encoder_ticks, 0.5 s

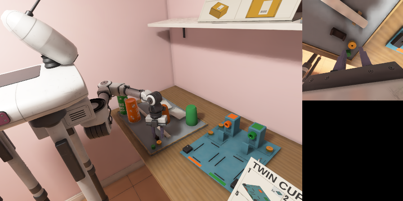R joints -72 93 88 141 -102 -85 68, 523 -17 870, -11 -11 -99, 69 -72 1, 36. Torso joints 594. Base. Camera 202 -700 1508, 37 80 -48, 86 -48 -15
1228,3111,3049,3650,887,1082,2823,36,594,0,0,2048

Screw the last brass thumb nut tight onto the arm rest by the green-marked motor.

1238,3082,3123,3651,963,1103,2814,36,594,0,0,2048
